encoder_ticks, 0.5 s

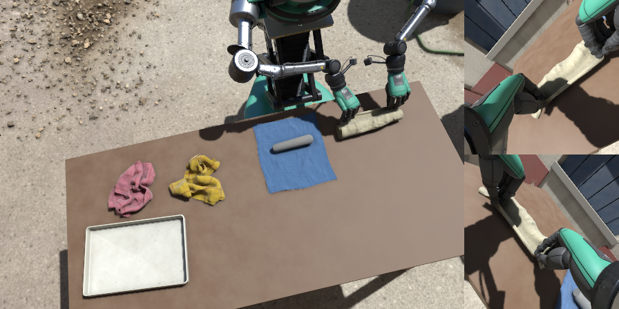R joints 89 22 -104 110 26 -67 81, 479 73 839, 21 1 -98, 89 41 19, 0, tips 16 48 123, 24 54 126, 3 46 125, -13 47 121, -28 49 110. L joints 49 78 -64 130 23 -52 66, 473 244 838, 19 2 -98, -98 10 -19, 0, tips 15 -43 125, 18 -56 126, 2 -48 126, -12 -47 122, -27 -49 109. Torso joints 226. Base. Camera 1146 -445 2154, -42 3 -91, 21 97 -7
3060,2300,868,3304,2340,1284,2974,0,16,48,123,24,54,126,3,46,125,-13,47,121,-28,49,110,2603,2935,1317,3530,2309,1452,2796,0,15,-43,125,18,-56,126,2,-48,126,-12,-47,122,-27,-49,109,226,0,0,2048

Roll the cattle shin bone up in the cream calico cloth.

3046,2300,861,3301,2320,1286,2982,0,19,72,110,19,35,118,5,39,120,-13,47,121,-28,49,110,2587,2932,1309,3525,2281,1460,2812,0,19,-76,109,19,-36,118,5,-39,121,-12,-47,122,-27,-49,109,226,0,0,2048
